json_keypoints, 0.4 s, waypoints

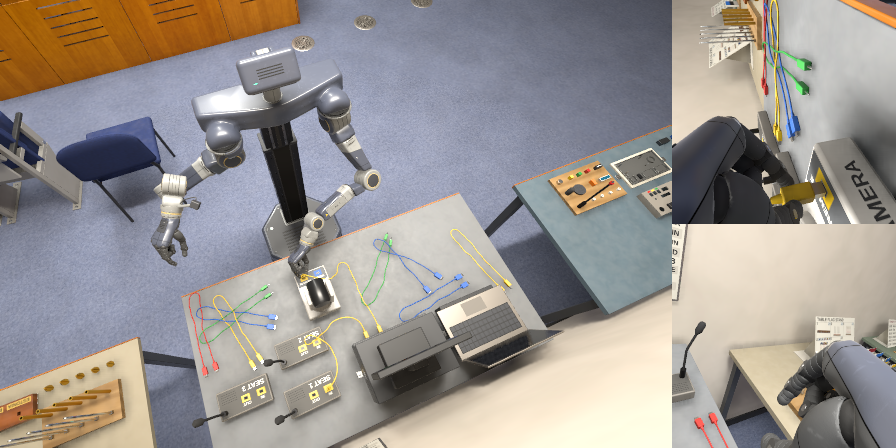R 411 -472 429, 47 -3 -88, 60 -72 34, 16, tips 15 25 124, 15 69 126, 6 44 74, -10 40 66, -21 39 60. L 506 -113 84, 77 -2 -64, 1 100 -2, 3, tips 14 -34 124, 16 -59 125, 6 -45 62, -10 -42 56, -22 -42 51. Base. Camera 949 -138 1477, -40 16 -90, 38 93 0
{"right": {"points": [354.7, -468.6, 535.0, 400.3, -458.9, 422.9, 421.9, -484.8, 435.3], "thumb": [14.7, 25.4, 123.9], "index": [15.1, 68.9, 125.5], "middle": [5.9, 43.6, 74.0], "ring": [-9.8, 40.5, 65.7], "little": [-21.2, 39.3, 59.7]}, "left": {"points": [413.8, -110.6, 160.1, 506.6, -101.7, 83.6, 506.4, -124.8, 84.2], "thumb": [14.4, -33.9, 123.7], "index": [15.7, -59.0, 125.2], "middle": [6.3, -45.2, 62.1], "ring": [-10.4, -42.3, 56.1], "little": [-21.9, -41.8, 50.5]}, "base": [0.0, 0.0, 0.000]}

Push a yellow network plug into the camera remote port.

{"right": {"points": [355.1, -468.6, 534.8, 400.9, -459.2, 422.9, 422.2, -484.6, 435.0], "thumb": [14.7, 24.8, 123.7], "index": [14.9, 68.5, 125.5], "middle": [5.7, 43.8, 74.3], "ring": [-9.8, 40.5, 65.9], "little": [-20.9, 39.3, 59.7]}, "left": {"points": [413.8, -110.2, 156.4, 506.5, -102.9, 79.8, 506.3, -122.9, 80.3], "thumb": [18.2, -60.5, 112.7], "index": [20.7, -33.6, 112.7], "middle": [6.3, -45.2, 63.1], "ring": [-10.4, -43.3, 56.1], "little": [-21.5, -41.7, 51.1]}}
